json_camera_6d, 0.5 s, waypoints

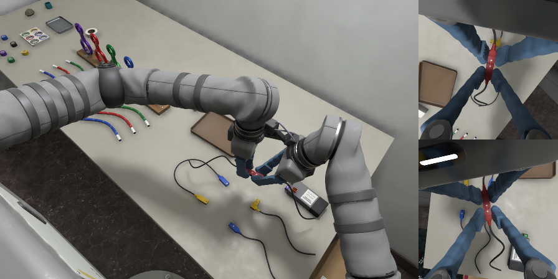R 132 93 714, -40 37 84, 46 -71 53, 13. L 94 76 724, 4 61 79, -45 72 -53, 13. Camera 1525, 1 -59 -81
{"right": {"position": [0.132, 0.093, 0.714], "rotation": [-0.792, -0.599, -0.117, 0.459, -0.711, 0.533], "gripper": 0.013}, "left": {"position": [0.094, 0.076, 0.724], "rotation": [0.892, 0.333, -0.305, -0.450, 0.721, -0.528], "gripper": 0.013}}

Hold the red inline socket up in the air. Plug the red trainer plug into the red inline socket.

{"right": {"position": [0.122, 0.090, 0.716], "rotation": [-0.791, -0.598, -0.131, 0.450, -0.714, 0.536], "gripper": 0.000}, "left": {"position": [0.098, 0.079, 0.721], "rotation": [0.891, 0.326, -0.315, -0.450, 0.720, -0.529], "gripper": 0.000}}
